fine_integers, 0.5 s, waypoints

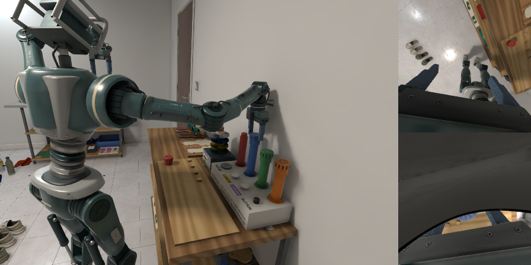R 470 -612 285, 4 -5 -100, -73 -68 0, 76. L 353 221 504, 0 0 -100, 0 -100 0, 110. Base. Camera -439 -755 583, 86 40 -32, 44 -90 5
47014,-61171,28483,28499,-12469,931,7617,35322,22062,50387,31410,-2,8,11000,0,0,0

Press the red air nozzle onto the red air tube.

46868,-52619,30798,28503,-12468,944,6917,35296,22070,50376,31407,-1,9,11000,-2,2,2
